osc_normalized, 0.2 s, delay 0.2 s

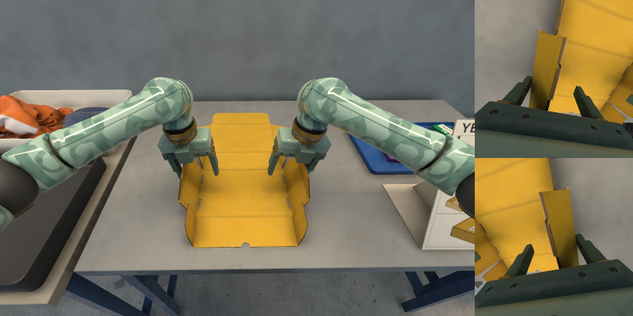R 510 -132 93, 0 14 -99, 1 -99 -14, 82. L 509 100 93, -1 -14 -99, 1 -99 14, 82. Base. Head 0 46. Camera 147 0 516, 70 0 -72, 0 -100 0

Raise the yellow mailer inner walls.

[0.003, -0.198, -0.020, -0.099, 0.001, 0.001, -0.49, -0.007, 0.192, -0.021, 0.095, -0.001, 0.001, -0.49, 0.000, 0.000, 0.000, 0.000, 0.000]
